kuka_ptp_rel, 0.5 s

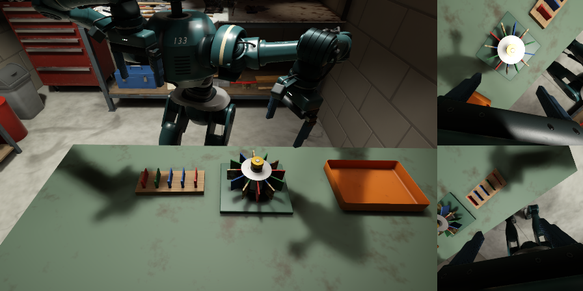R joints 124 3 -86 85 -56 98 -94, 346 68 309, 0 0 -100, 0 -100 0, 110. L joints 53 104 -34 110 113 -103 -26, 298 463 224, 3 -13 -99, -64 -76 8, 110. Torso joints 336. Base. Camera 801 503 598, -67 -30 -67, -41 91 0

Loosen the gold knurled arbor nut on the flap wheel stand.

R: PTP_REL {A1 -0.05, A2 0.01, A3 -0.04, A4 0.15, A5 -0.05, A6 -0.11, A7 0.08}
L: PTP_REL {A1 18.67, A2 -9.64, A3 -20.36, A4 1.19, A5 -8.78, A6 -1.22, A7 -24.00}
SET_torso({t1 0.9})
